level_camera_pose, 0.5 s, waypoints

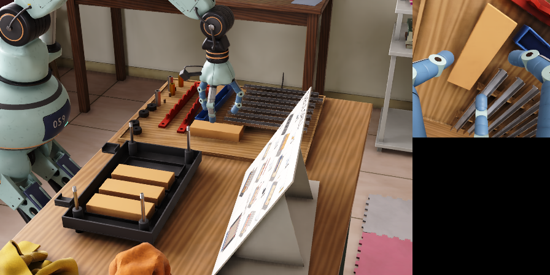R 26 725 1463, 0 100 -1, 29 1 96, 76, tips 0 -46 146, 40 23 147, -40 23 147. Base. Camera 1585, 0 48 87, 100 1 0
R507681616500600499529501596076t500500500i500500500m500500500 B500500500

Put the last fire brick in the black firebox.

R507692616500600499530501595076
